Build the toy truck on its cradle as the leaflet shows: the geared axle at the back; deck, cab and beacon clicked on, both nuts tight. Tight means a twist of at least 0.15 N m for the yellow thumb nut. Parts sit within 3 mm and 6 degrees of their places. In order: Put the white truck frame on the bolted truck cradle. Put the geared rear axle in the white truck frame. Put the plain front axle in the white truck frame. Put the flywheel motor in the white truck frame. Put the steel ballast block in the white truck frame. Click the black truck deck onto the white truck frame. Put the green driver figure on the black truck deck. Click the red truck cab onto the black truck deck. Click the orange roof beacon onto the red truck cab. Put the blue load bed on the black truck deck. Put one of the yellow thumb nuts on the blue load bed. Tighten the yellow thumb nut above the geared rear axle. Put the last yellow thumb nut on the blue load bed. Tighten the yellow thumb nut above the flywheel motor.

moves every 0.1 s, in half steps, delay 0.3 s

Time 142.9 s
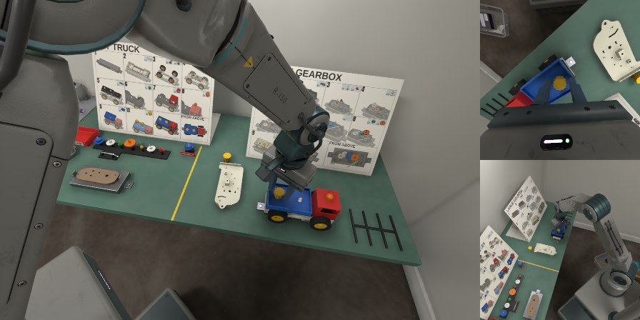C548 R530617327501600500413500549037e475503286

R500500500500388500500
R500498500500388500500
R500498500500388500500
R500500500500390500500
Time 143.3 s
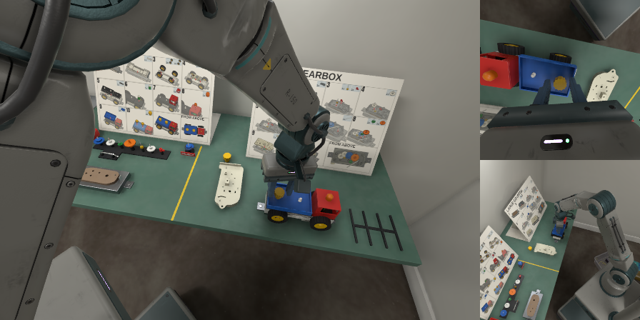C548 R530617327500600500405500467037e480502281

R501500498500390500500
R500500500502388501500e522502479
R500500500502388501500
R500500500500414500500
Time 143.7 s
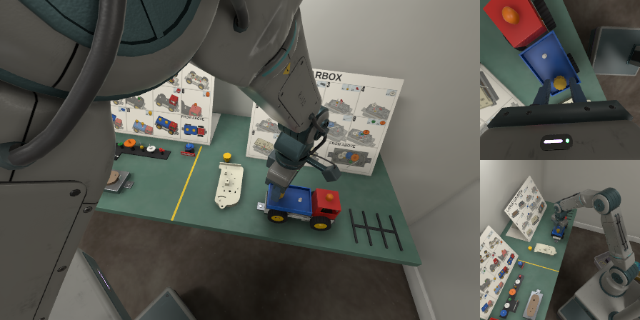C548 R530617327501600500461500408037e486501276

R500500500500458500500
hold
hold
hold
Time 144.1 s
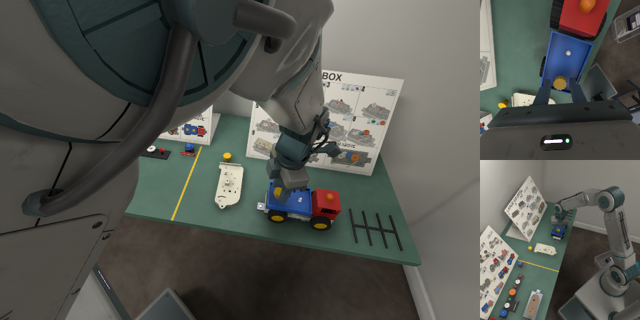C548 R530617327500600501526500403037e489502273

R500500500500500500493
hold
R500500500500500500493
hold
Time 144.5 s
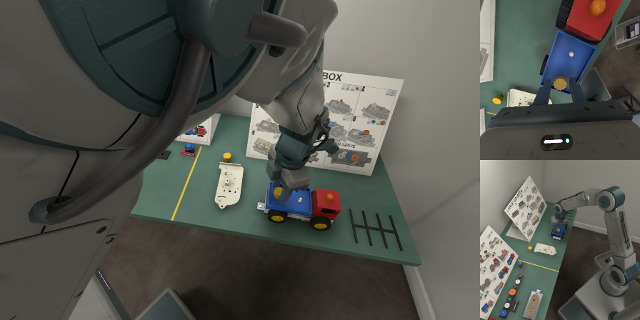C548 R530617327500600501530501405033e489502272

R500500500500500500493
hold
R500500500500526500500
R500500500500570500500
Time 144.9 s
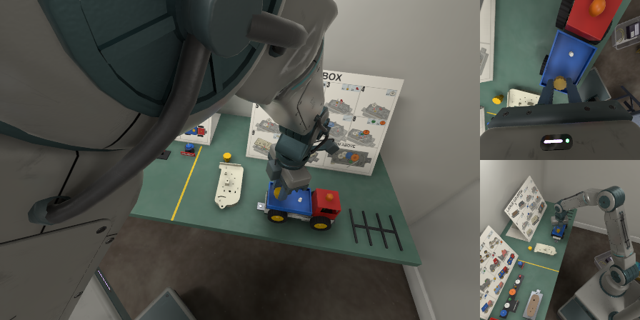C548 R530617327500600501530501405025e489502272

R500500500500602500500
R498500499500612500500
R498500499500612500500
R498500499500612500500
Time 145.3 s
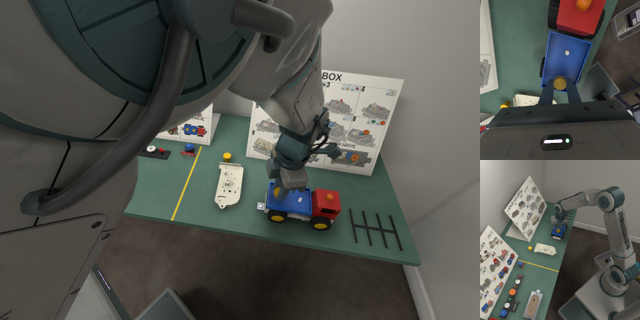C548 R530617327500600501507501400024e488502274

R500500500499612502500
R500500500500612500500e472504529
R500500500500612500500
R498500499500614500500
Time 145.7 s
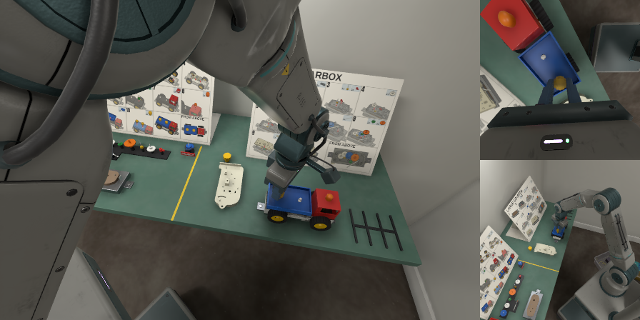C548 R530617327500600501423501436024e482501280

R500500500500614500500
R500500500500612500500
R500500500500612500500
R498500499500612500500e470510530
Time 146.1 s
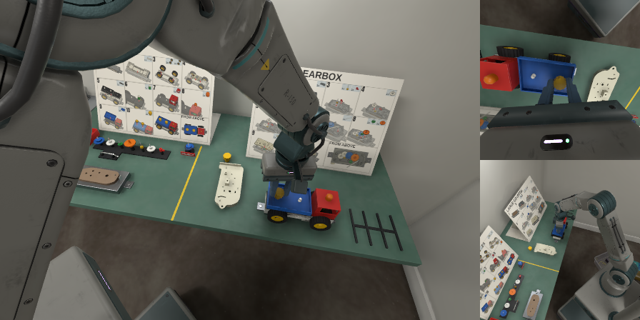C548 R530617327500600501400500504024e477502284

R498500499500612500500
R500500500500612500500
R500500500500612500500
R499500502500612500500
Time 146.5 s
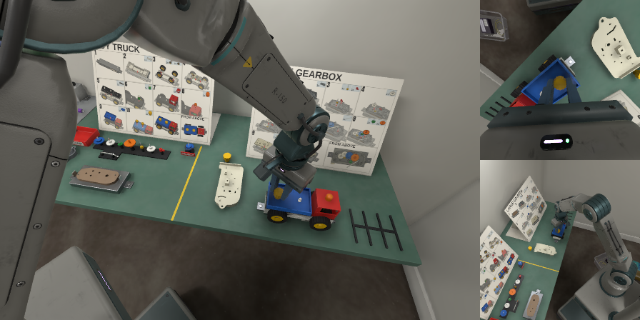C548 R530617327500600500436500577024e471504290

R499500502500614500500e471520533
R500500500500614500500
R500500500500612500500
R500500500500612500500
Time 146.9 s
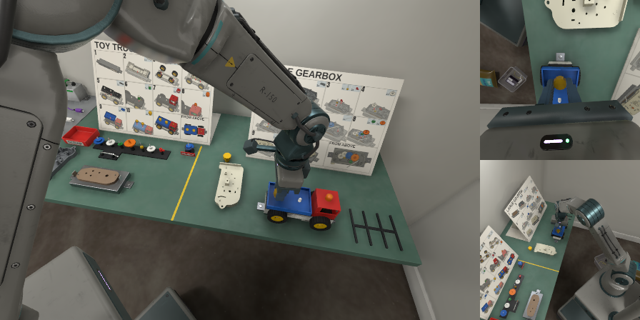C548 R530617327500600500525500597024e464508297

R500500500500612500500
R500500500500612500500e472528531
R500500500500612500500
R500502500500612500500
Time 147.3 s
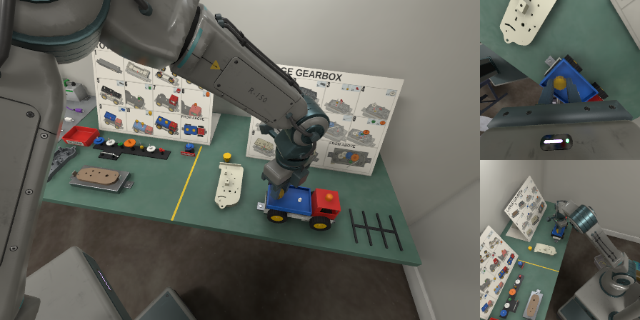C548 R530617327500600500589500545024e459512304

R500502500500614500500
R500502500500614500500
R500502500500612500500e477536528
R502502501500612500500
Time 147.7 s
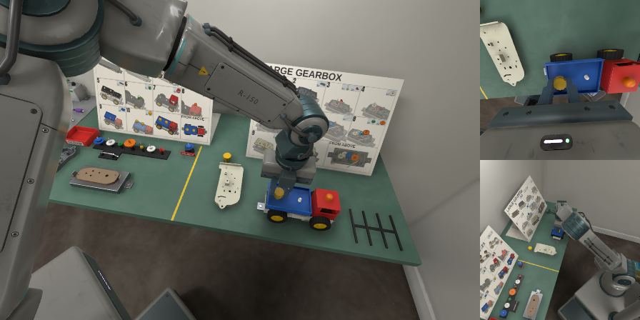C548 R530618327500600500593500464024e453519310

R502502501500588500500
R500502500500542500500
R500500500500510500500
hold
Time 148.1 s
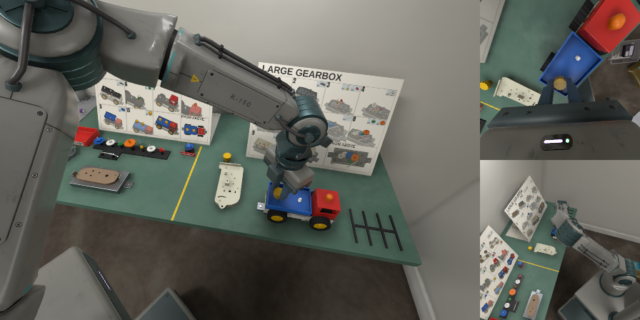C548 R530618327500600500545500411024e450524314

hold
R500500500500500500513
hold
hold
hold
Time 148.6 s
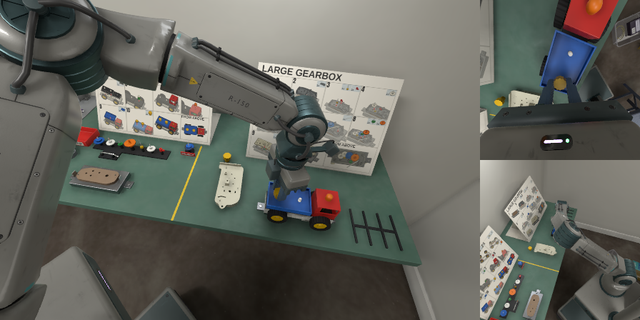C548 R530618327500600500527500404024e449526315

R501500498500474500500
R501500498500428500500e510482488
R500500500500394500500
R500500500500384500500
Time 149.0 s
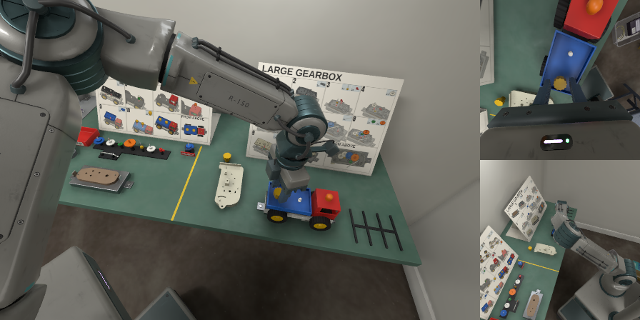C548 R530618327500600500527500404037e449526315

R500498500500384500500
R501498498500384500500e521468474
R500500500500382500500
R500500500500382500500
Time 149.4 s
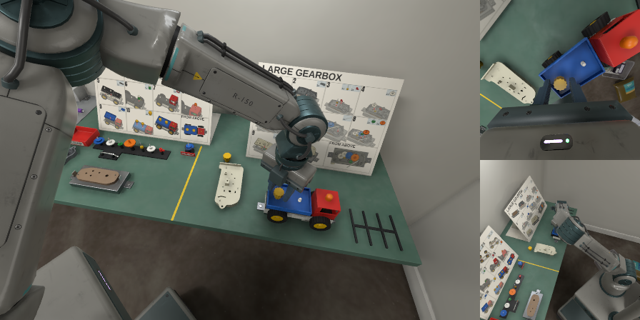C548 R530618327500600500581500442037e453520311

R501498498500384500500
R501498498500384500500e526476472
R500500500500384500500
R500500500500384500500
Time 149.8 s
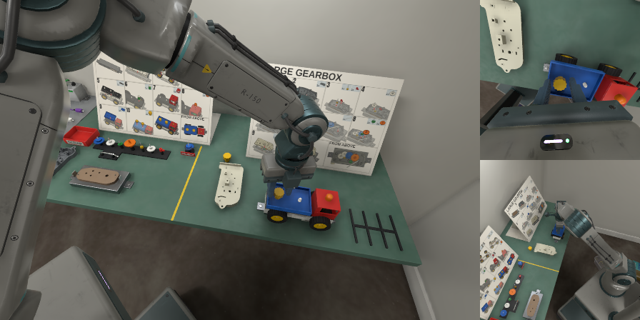C548 R530618327500600500593500536037e459512303

R500498500500410500500
R500498500500456500500
hold
hold
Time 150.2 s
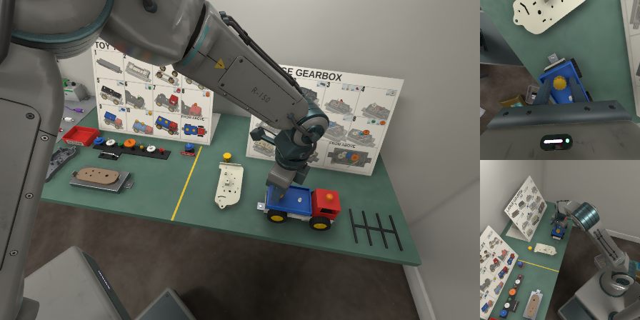C548 R530617327501600500535499594037e465507297

hold
R500502500
R500504500499500502493
hold
R500500500500500500493
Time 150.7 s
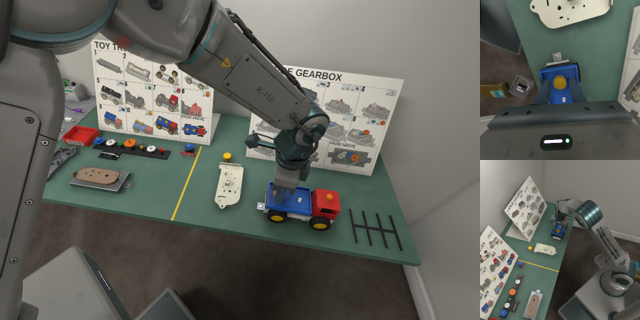C548 R530617327501600500525499597037e465507297

hold
R498498499500500500493
hold
R500500500500506500500
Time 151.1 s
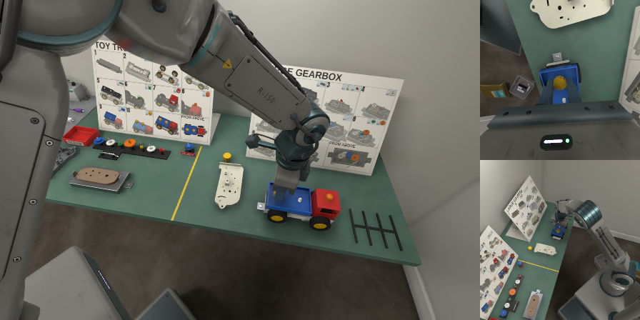C548 R530618327500600500525500597025e465507297

R500500500500538500500
R500500500500574500500
R500500500500592500500e474518525
R500500500501592498500
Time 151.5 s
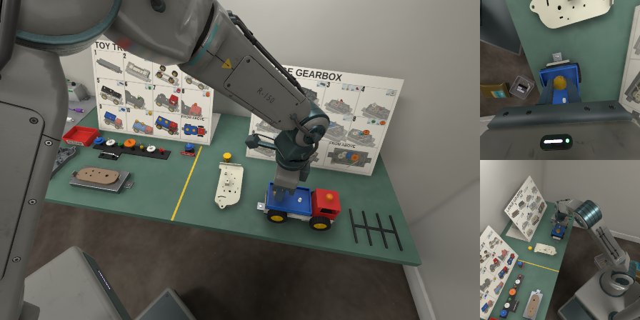C548 R530618327500600500526500596024e465507297

R500500500501576498500
R500500500500562500500
R500500500500556500500
R500502500501554498500
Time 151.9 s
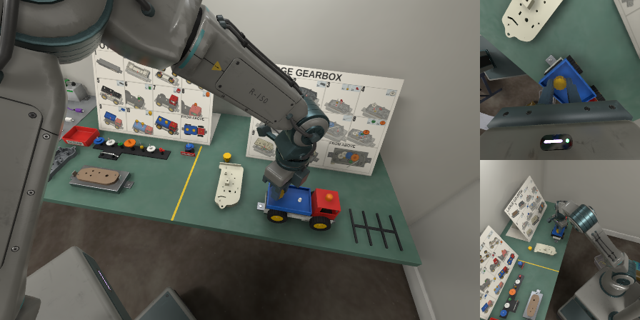C548 R530618327500600500577500564024e461511302

R500502500501552498500
R502502501500552500500e486518517
R502502501500554500500
R502502501500552500500
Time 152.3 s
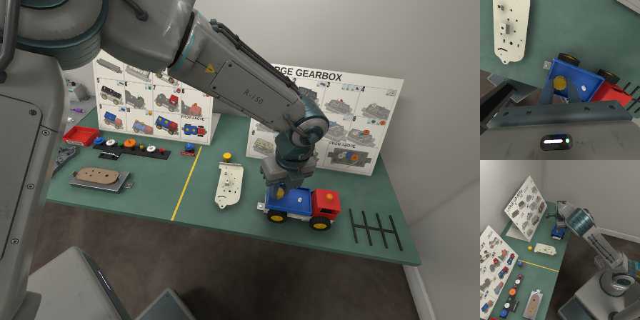C548 R530618327500600500598500521024e457514305

R502502501500534500500
hold
hold
R500500500
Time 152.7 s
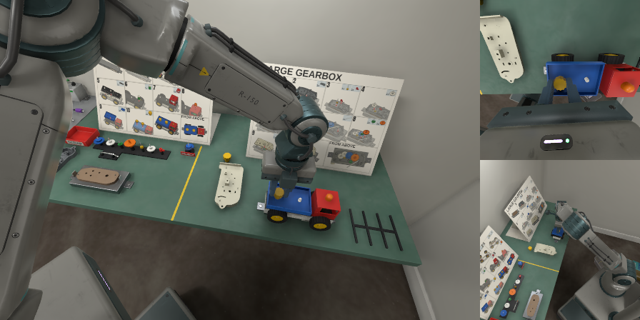C548 R530618327500600500599500485025e455517308

R499498502500502500513
hold
R500498500
hold
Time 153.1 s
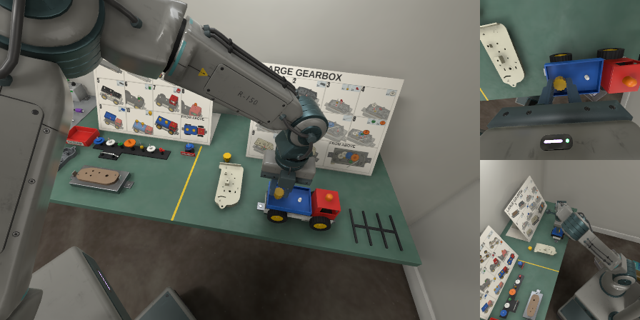C548 R530618327500600500598500482027e455517308

hold
hold
hold
R500500497500500500493
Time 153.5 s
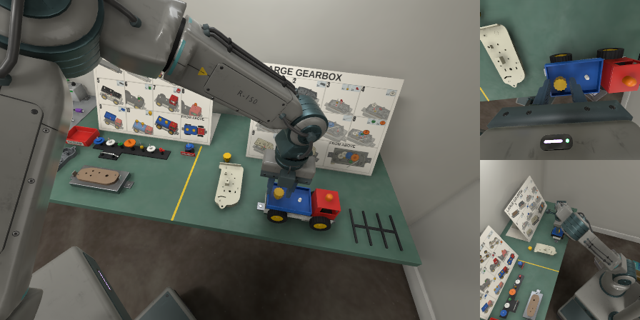C548 R530618327500600500598500482038e455517308

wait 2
R500500500500500500493
hold
R500500500500500500493
hold
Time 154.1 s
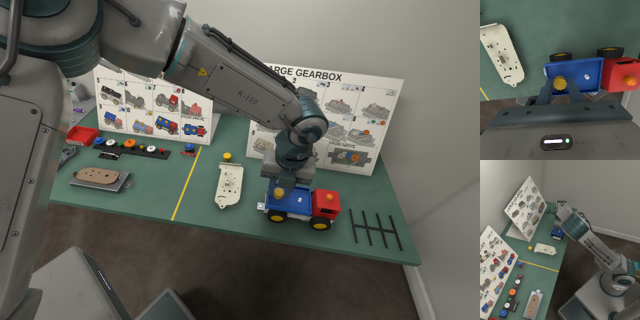C548 R530618327500600500598500482025e455517308

hold
R500500500500504500500
R500502500500522500500
R500502500500542500500
R500502500500534500500
R500502500500514500504
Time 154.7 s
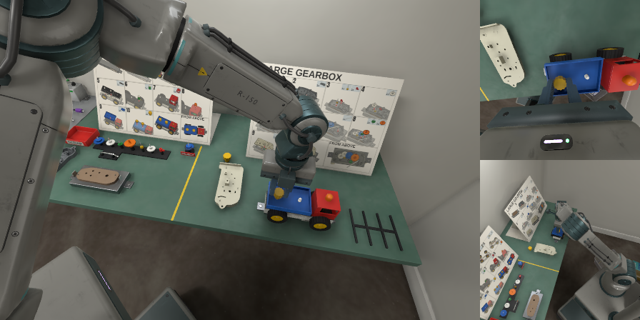C548 R530618327500600500598500479025e454517308

hold
hold
hold
hold
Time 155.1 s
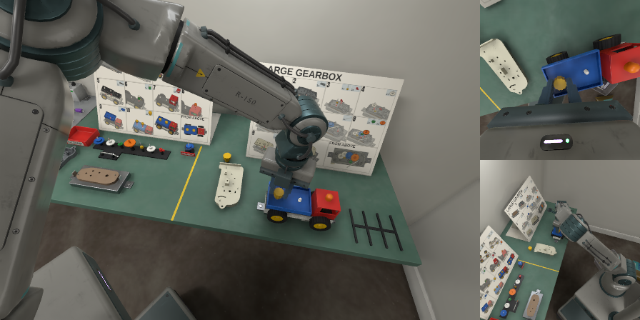C548 R530618327500600500592500462025e454518309

R500500500
R502498501500500500512
hold
R500498500
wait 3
R499484502500498500500
R497468503500492500500
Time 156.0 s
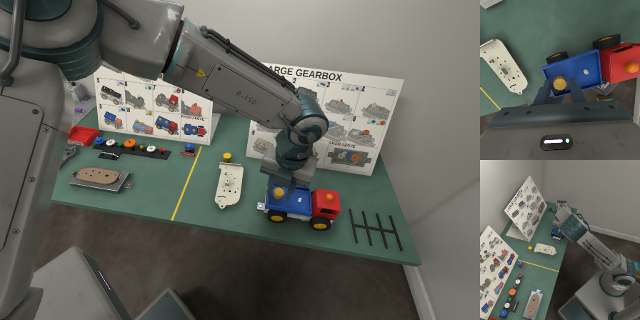C548 R530617327500600500592500462037e454518309

R492464509500480500500
R489470514500466500500
R485478521500454500500e489482488
R481484523500446500503e490486490
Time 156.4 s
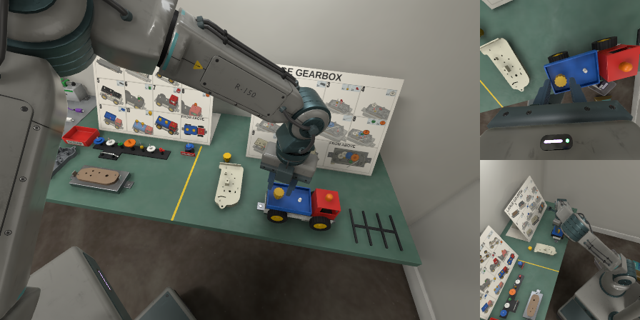C548 R530613327500600500594500466037e453517308

R480490525500440500500e494486488
R479492526500438500504
R480494528500438500500
R480494528500438500500
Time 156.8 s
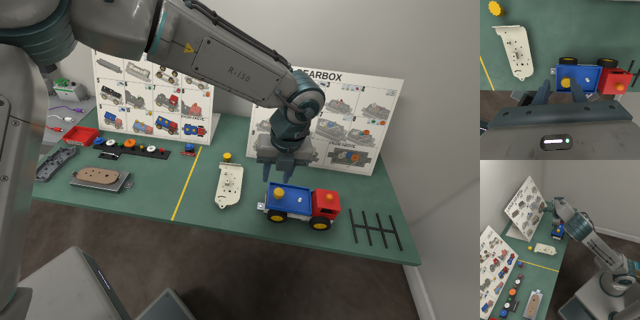C548 R526609332500600500600500501040e451513305

R479496526500438500500
R479496526500438500500
R479498526500438500500
R480500528500438500503
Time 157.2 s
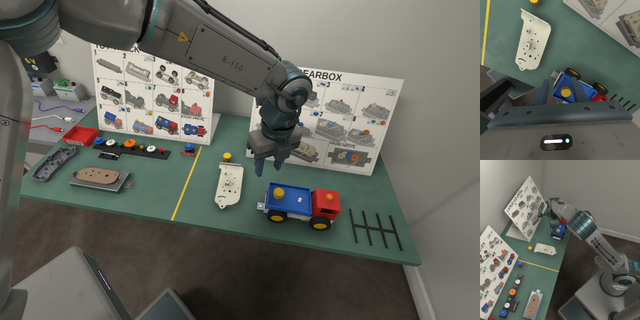C548 R521607339501600500586499552044e451509302

R480500528500438500500e503496497
R479498526499438502500e501498498
R479500526499436502500e503498497
R480500525502436501500e505496497
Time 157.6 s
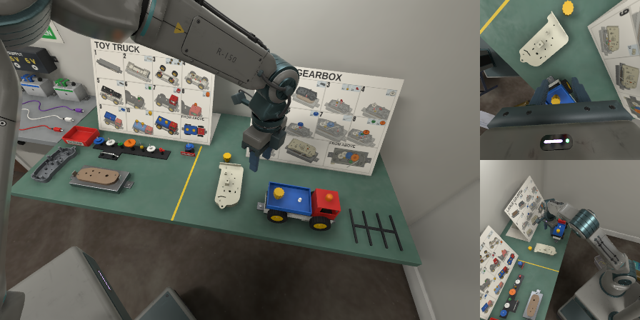C548 R516607345501600500553499585047e451507300

R479500526500438500500e505496497
R480500528500438500500e505498497
R480504528500438500500
R479504526500438500500
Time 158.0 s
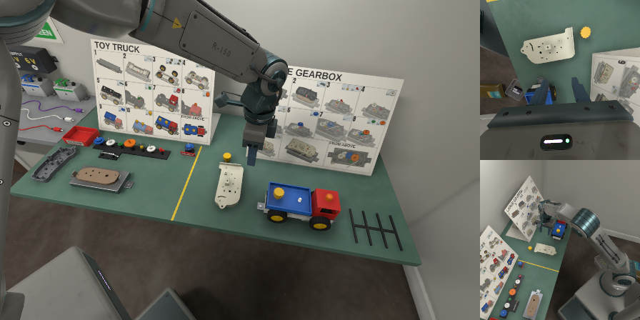C548 R511607350500600500508500600047e452507300

R477506528500438500500
R480508528500438500500
R481510526500438500500
R479512526500438500500
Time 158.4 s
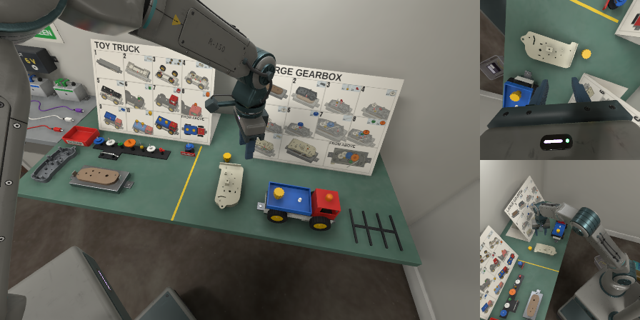C548 R507608356500600500467500594047e453507300

R479514526500438500500
R479518526500438500500
R479520526500438500500
R479522526500438500500
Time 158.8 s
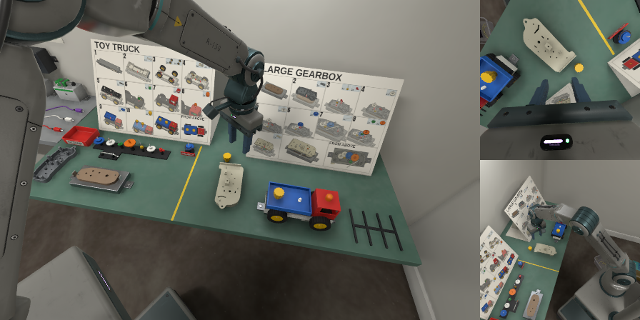C548 R502610362501600500424500565047e456508301

R480524528500438500500e507518513
R481526526500442500500e506520515
R484526520500450500500e507516513
R486520517502460501500
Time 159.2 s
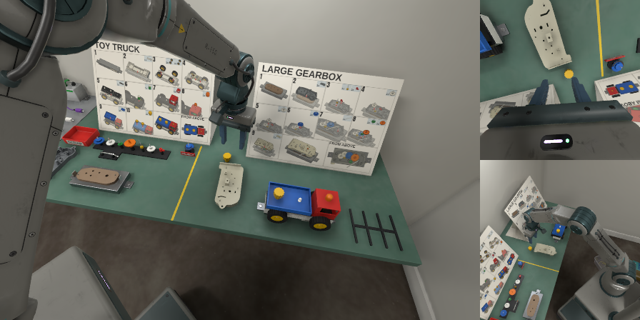C548 R498615368501600500403500524047e458512303

R491514511500472500500
R494508508500482500500
hold
hold
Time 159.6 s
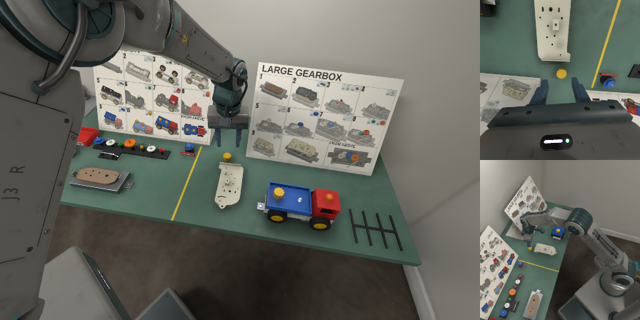C548 R495620372500600500400500493047e459515305

R500500500500500500500
hold
R500502500
R501514498
R500530497
R498542499
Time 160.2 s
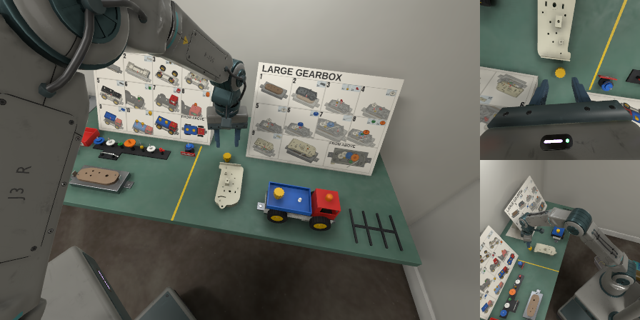C548 R494620372500600500401500489047e460515306

R500544500502498501500
R501538498
R501530498
R499522502
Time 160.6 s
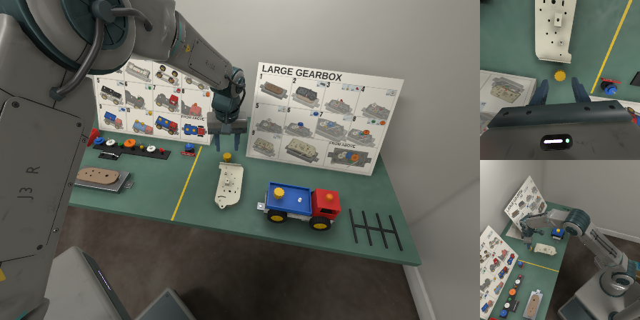C548 R494627372500600500401500489047e461518308

R499514502
R500508500
hold
hold
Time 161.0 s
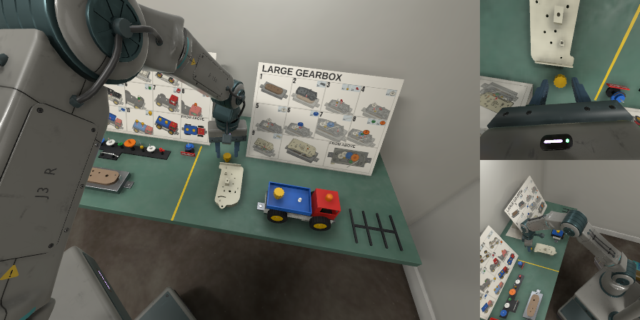C548 R494633372500600501401500488047e462521310

R500498500500500500460
R501498498500500500460
R501500498500500500468
hold
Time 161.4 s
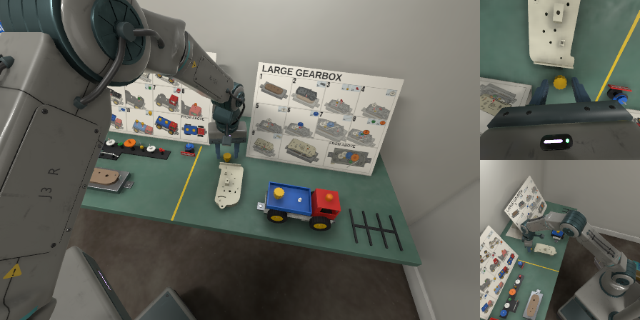C548 R494634372500600501401500488047e462521310

hold
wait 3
R500482500
R501462498
R508438491
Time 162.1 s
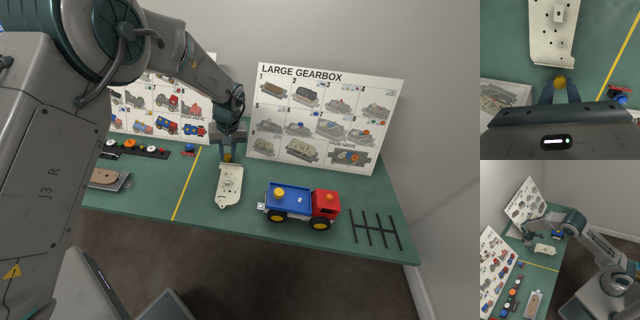C548 R494634372500600501401500488025e462521310

R519420480500498500500
R537410461500494500500
R554410443500490500500
R569426427497488500500e519454445
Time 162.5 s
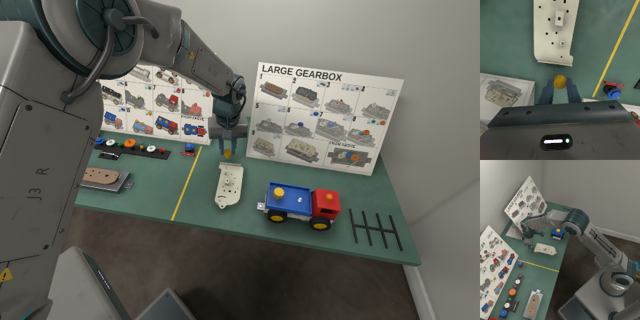C548 R495626371500600501401500488025e461517307

R580448418497486500500e523464449
R586474413500486500500
R590490408500486500500
R590498408498486499500
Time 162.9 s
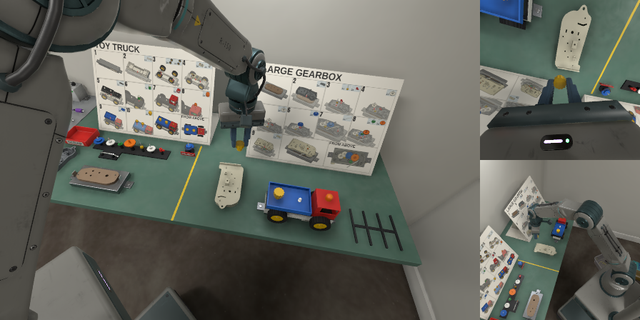C548 R508607358500600501402500480025e466504292

R588502411498486499500
R578514419500486500500
R567526433500490500500
R541532459500494500500
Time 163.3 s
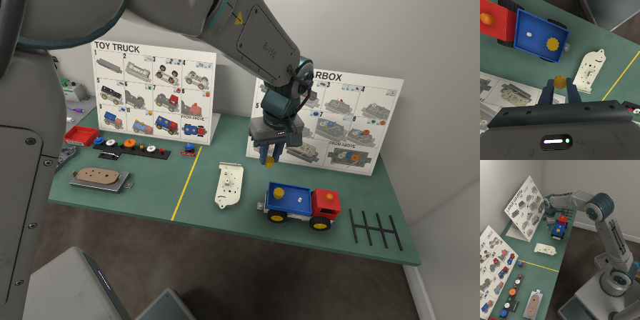C548 R528604339500600501405500470025e475501283

R518530481
R505518494498500499500
hold
hold
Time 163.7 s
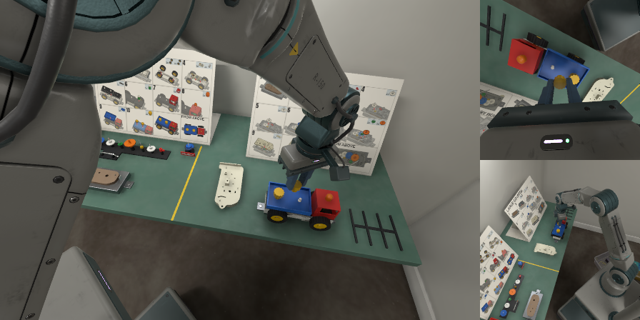C548 R539609327500600501407500464025e481502281

hold
R513502497
R524504496
R522506495
